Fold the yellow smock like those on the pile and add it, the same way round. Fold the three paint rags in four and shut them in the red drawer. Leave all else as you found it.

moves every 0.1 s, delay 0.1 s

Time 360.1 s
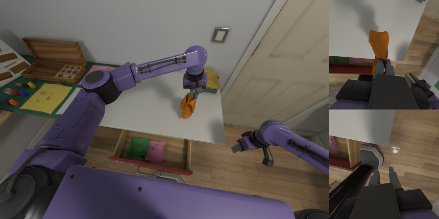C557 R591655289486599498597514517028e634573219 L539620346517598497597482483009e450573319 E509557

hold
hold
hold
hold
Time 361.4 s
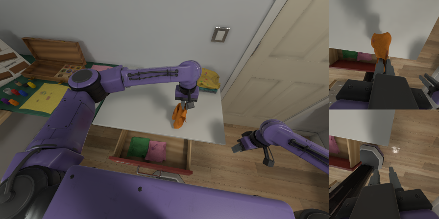C557 R591655289486599498597514517028e634573219 L526628335506600499598494483009e440573320 E509557

L490532542501500504500e509516498
L490533545502500502500e510519498
L490533545503500500500e508520497
L489533543504500499500e507519497
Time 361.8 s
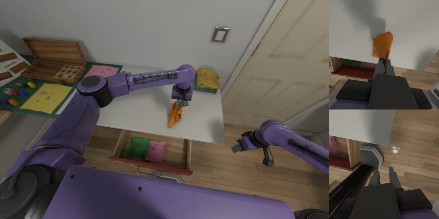C557 R591655289486599498597514517028e634573219 L522641348500600500599500483009e443579319 E509557

L488532542505500499500e509518497
L488532540505500499500
L489532539505500499500
L489531537505500499500
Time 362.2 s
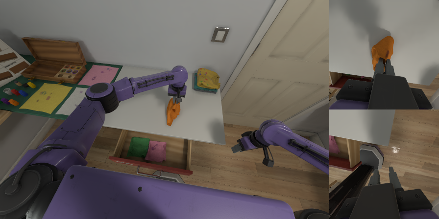C557 R591655289486599498597514517028e634573219 L518653363501600504599500483009e447586318 E509557

L490530535505500499500
L490528532505500499500
L490526530505500499500
L491523527505500499500
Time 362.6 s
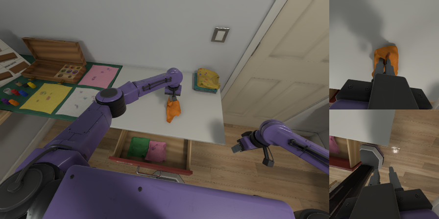C557 R591655289486599498597514517028e634573219 L514665376502600508599500483009e454591315 E509557

L493520523
L496513515503500500500
hold
hold
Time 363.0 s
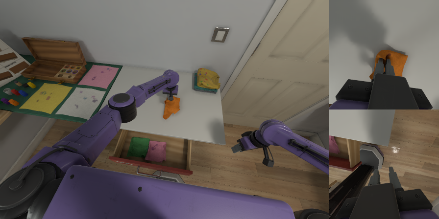C557 R591655289486599498598514517028e634573219 L511672384502599512599500483009e464593312 E509557

hold
hold
L500499500500500499510
L500499500500500500518
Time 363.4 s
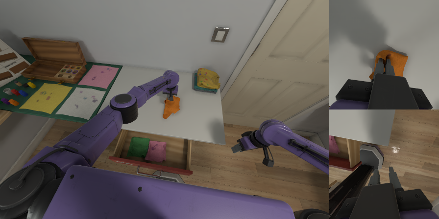C557 R591655289486599498597514517028e634573219 L511672385502599514599500483009e464593312 E509557

L499497500
L499493499500499500500
R499499504 L499485498500497500500
R499499508500499499500 L499477496499495500500e481494507
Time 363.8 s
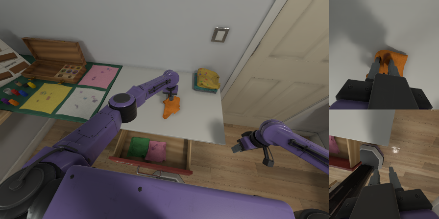C557 R591655289486599498597514517028e634573219 L511671385502599514599500483027e462593312 E509557

R498498511 L498472495498493500500
R498498512 L498472494497491500500
R498498512 L498478492497490500500
R498498513500500499500 L498486490497488500500
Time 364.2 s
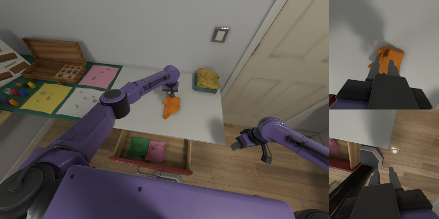C557 R590655292487599497597513518028e634574223 L511662383501599512600500492027e455590315 E509557

R498498514 L497493489498486500500
R497497516501499499500 L497497487498484499500
R497498517501499499500 L497499485498483499500
R496498516 L497498483497482499500
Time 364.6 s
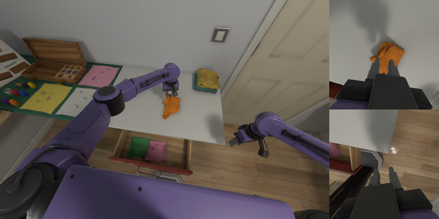C557 R589654297488599497598512519028e634575228 L510659379500600510600499509027e451588317 E509557

R496498516500499499500 L496498482497481499500e484501501
R496498517500499498500 L495498481497480499500
R495498518 L495499479497480499500
R494498518e497506517 L496499478497480499500
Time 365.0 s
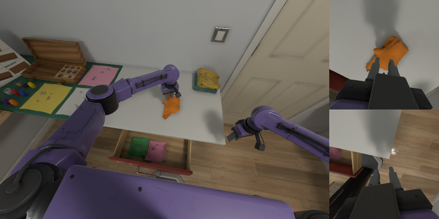C557 R588653303490599497597511520028e634576235 L508658373499600507595499532027e444588317 E509557

R495499518501499499500 L495500477497479499500
R495500517 L496500477497479499500
R494499518501499498500 L496500478497479499500e484500499
R494499518 L496499479497479499500
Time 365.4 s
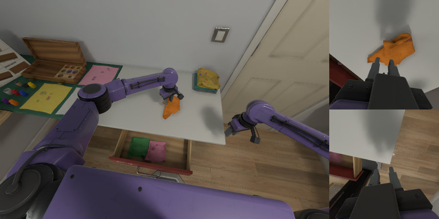C557 R586653310491600498597509521028e633578241 L507658365499600503583499556027e438586318 E509557

R493499518 L495500480498479499500
R494500518500499499500 L496501480499479499500
R493500518501499498500 L496503480499479499500
R493500517 L497504480500479499500e489500499
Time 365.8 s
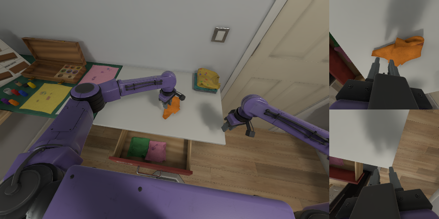C557 R584653317493600498597508522028e631579248 L505658357500600501565499576027e433585318 E509557

R493500516501500498500 L496507481500479500500e489501498
R493500516 L496509482500480500500e491502498
R494500514501500498500 L497509485500482500500
R494501513 L502509485500486499500e503480504
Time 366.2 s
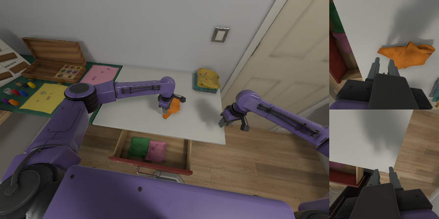C557 R582653323495600498597505522028e628579255 L504660350501600501542499591027e429585317 E509557

R494501511501500498497 L502510487500487499500e518448509
R494501512e497501507 L499512490500485500500e533426508
R494501512e493503513 L494513497501484500500e540431502
R494501513500500499500 L495514501501486500500e536457498
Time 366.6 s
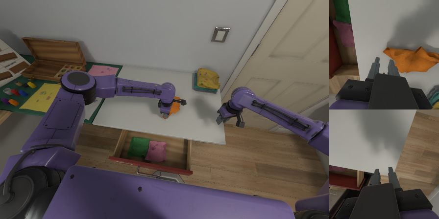C557 R580653328497600499597503522025e626580259 L505664345501600502525498597027e434571319 E509557

R493501512500500498500 L497518502501491500500e527484498
R492500512 L499523502500495500500e522500499
R492501511501500498500 L499527502e521508500
R494501510 L500527501e519508499
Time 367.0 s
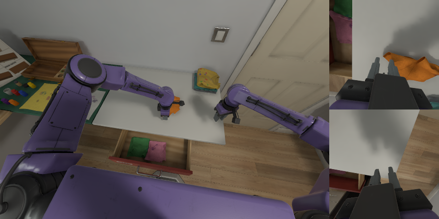C557 R577654332499600499597501522025e623581264 L503671345500600503511497599027e445560319 E509557

R495501508 L500522500e516507499
L500513500
hold
L500504500
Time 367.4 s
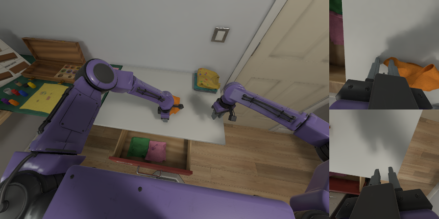C557 R575654335500600500597500522025e621581268 L503679346500600503510497599027e451563318 E509557

L500503501499500500493e505499499
L500503502e507499499
L500503502499500500495e507499499
L500503502e505500499
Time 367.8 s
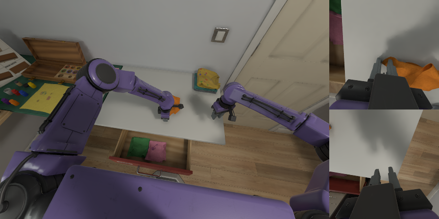C557 R575654336500600500597500522025e621581268 L503679346500600503510497599020e453562318 E509557

R500500501 L500503502500501500494e505500499
L500503503e504501499
L500504502499500500497e505501499
L500504502e505501499
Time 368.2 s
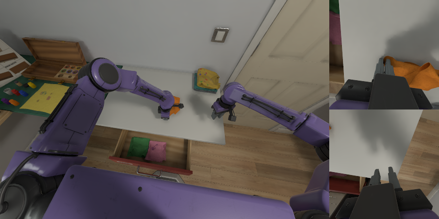C557 R575654336500600500597500522025e621581268 L503679347500600504511496599008e455561318 E509557

L500504502e505501499
hold
hold
hold
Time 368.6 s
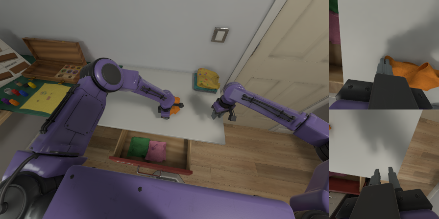C557 R575654336500600500597500522025e621581268 L503679348500600503510497599002e456561317 E509557

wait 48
L499499501499505500500
L498494501499509500500
L498490502499512500500
L499487502499513500500
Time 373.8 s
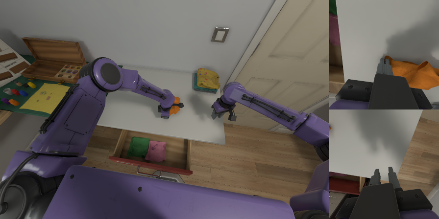C557 R575654336500600500597500522025e621581268 L503678348500600502515498599002e455560317 E509557

L499486502499514500500
L498487501499514500500
L498490501499515501500
L498491502499515501500
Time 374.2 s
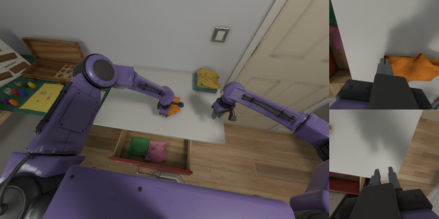C557 R575654336500600500597500522025e621581268 L503673349501600501532499595002e452558317 E509557

L497492503499516500500e488502502
L497492502499517500500
L497493501500517500500
L497493501500518500500
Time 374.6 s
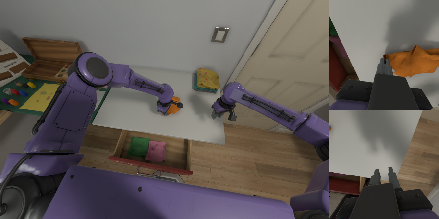C557 R575654335500600500597500522025e621581268 L502670350500600500550500586002e448558318 E509557

L496493502500518500500
L495493502500519500500
L495493502500519500500
L495493502500520500500e488502501
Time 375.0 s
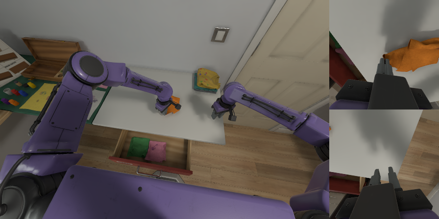C557 R575654335500600500597500522025e621581268 L500667350500600500569500572002e446557318 E509557

L495494502500520500500e487503501
L495494502500521500500
L494495502500521500500
L494495502500521500500
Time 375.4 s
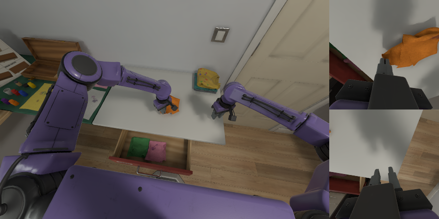C557 R575654335500600500597500522025e621581267 L499665351500600500585500552002e441558318 E509557

L494496502500521500500
L494496502500522500500e489503500
L494497503500522500500e488505500
L494497503500522500500e489505500
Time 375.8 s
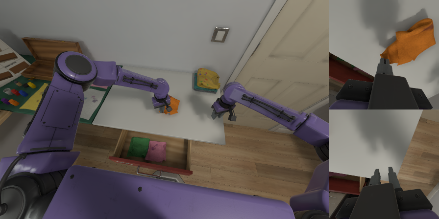C557 R575654335500600500597500522025e621581268 L496663352500600500596500527002e438558318 E509557

L494497505500522501500e491505500
L495496505500523500500
L494497506500523500500
L495497506500523500500
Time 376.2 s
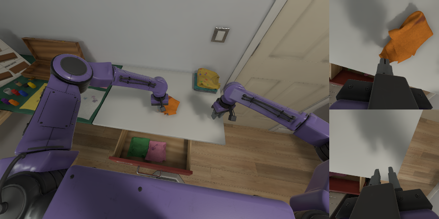C557 R575654335500600500597500522025e621581268 L494662353500600500600500498002e434560318 E509557

L494497507500522501500
L494497507500522500500
L494498508500522500500e492509500
L494498508500522500500
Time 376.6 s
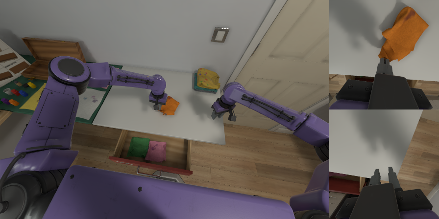C557 R575654335500600500597500522025e621581268 L492661356500600500595500470002e432561318 E509557

L494499508500522500500
L495498508500521500500
L495499508500521500500
L494499508501521500500
